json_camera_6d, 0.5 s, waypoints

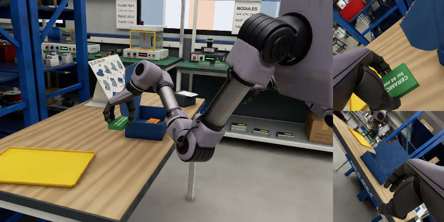R 364 -49 1366, -53 75 39, -84 -41 -36, 34, tips 15 22 125, 23 71 126, 5 71 125, -13 71 122, -33 72 109. L -173 36 1062, -4 95 31, 97 11 -22, 51, tips 14 -12 124, 23 -78 125, 5 -78 126, -14 -78 122, -33 -72 109. Base. Camera 498, 4 -95 -30
{"right": {"position": [0.364, -0.049, 1.366], "rotation": [0.106, 0.520, -0.848, -0.838, -0.412, -0.358], "gripper": 0.034, "thumb": [0.015, 0.022, 0.125], "index": [0.023, 0.071, 0.126], "middle": [0.005, 0.071, 0.125], "ring": [-0.013, 0.071, 0.122], "little": [-0.033, 0.072, 0.109]}, "left": {"position": [-0.173, 0.036, 1.062], "rotation": [0.240, -0.289, 0.927, 0.970, 0.114, -0.216], "gripper": 0.051, "thumb": [0.014, -0.012, 0.124], "index": [0.023, -0.078, 0.125], "middle": [0.005, -0.078, 0.126], "ring": [-0.014, -0.078, 0.122], "little": [-0.033, -0.072, 0.109]}, "base": [0.000, 0.000, 0.000]}

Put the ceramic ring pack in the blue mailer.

{"right": {"position": [0.364, -0.049, 1.366], "rotation": [0.106, 0.520, -0.848, -0.838, -0.412, -0.358], "gripper": 0.034, "thumb": [0.015, 0.022, 0.125], "index": [0.023, 0.071, 0.126], "middle": [0.005, 0.071, 0.125], "ring": [-0.013, 0.071, 0.122], "little": [-0.033, 0.072, 0.109]}, "left": {"position": [-0.092, 0.002, 1.150], "rotation": [0.319, -0.277, 0.907, 0.947, 0.132, -0.293], "gripper": 0.036, "thumb": [0.015, -0.031, 0.122], "index": [0.022, -0.068, 0.124], "middle": [0.005, -0.071, 0.124], "ring": [-0.013, -0.075, 0.121], "little": [-0.034, -0.072, 0.109]}, "base": [0.000, 0.000, 0.000]}
